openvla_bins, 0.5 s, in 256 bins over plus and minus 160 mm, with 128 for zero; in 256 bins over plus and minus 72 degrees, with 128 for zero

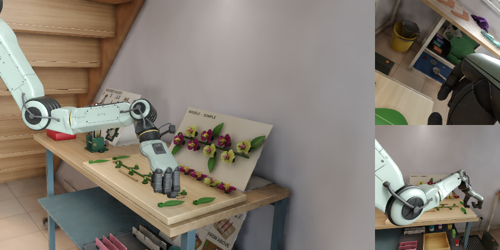R -67 208 1043, -4 98 20, 51 19 -84, 13, tips 23 34 129, 23 79 130, 8 53 90, -14 48 80. Camera 481, 5 -98 -19

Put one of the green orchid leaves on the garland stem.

115 123 149 127 129 128 28 128 128 128 128 128 128 128 128 128 128 128 128
